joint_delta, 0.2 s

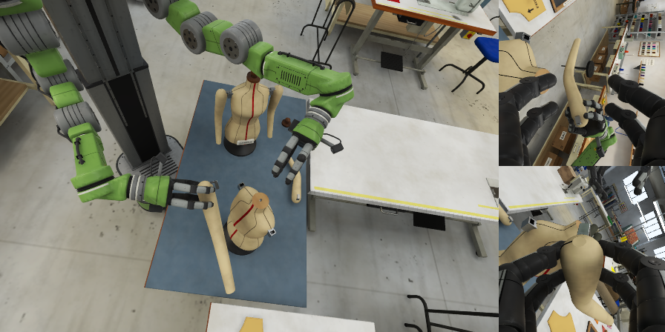R joints 6 0 72 45 87 -81 -1, 693 -50 453, 60 78 -20, 51 -18 84, 27, tips 19 -21 145, 18 22 145, -18 25 145, -18 -25 146. L joints 12 75 23 7 98 -108 138, 779 113 529, 31 -84 -44, 9 -43 90, 55, tips 19 36 146, 18 -36 146, -18 -36 147, -18 36 146. Torso joints 776. Base. Camera 882 -179 1049, -29 40 -87, 62 77 15

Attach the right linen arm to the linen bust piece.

R500493505506500499502486t499530485i500458476m500453473r500546473 L501490518497503496504501i500500500m500499499r500501500 B500500500
